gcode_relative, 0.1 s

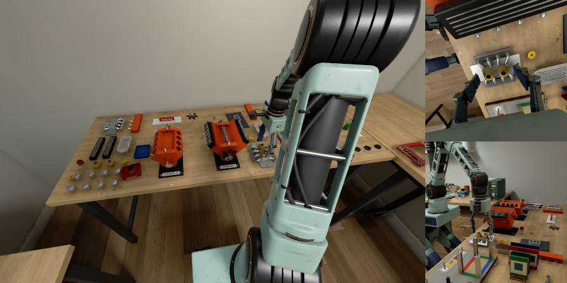R 458 -183 862, -1 1 -100, 100 0 -1, 92. Base. Camera 0 123 1393, 70 -11 -71, -15 -99 0

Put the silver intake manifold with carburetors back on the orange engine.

G91 G1 X0.4 Y-0.7 Z-8.5
